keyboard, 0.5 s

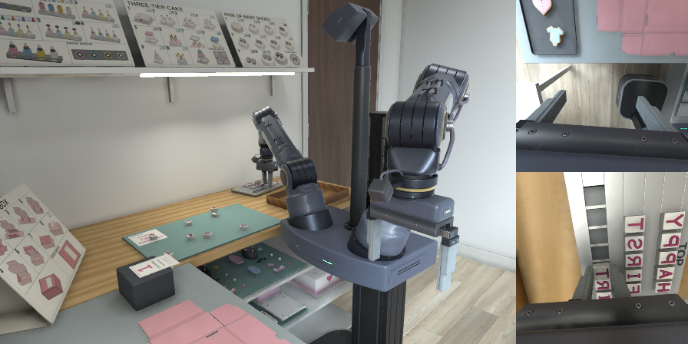R 32 501 1810, 0 100 0, -76 0 65, 25. L 225 287 517, 0 100 0, -58 0 82, 110. Base. Camera 1339, -1 23 97, 100 4 0

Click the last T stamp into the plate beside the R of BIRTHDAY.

R> d1 f7 x25
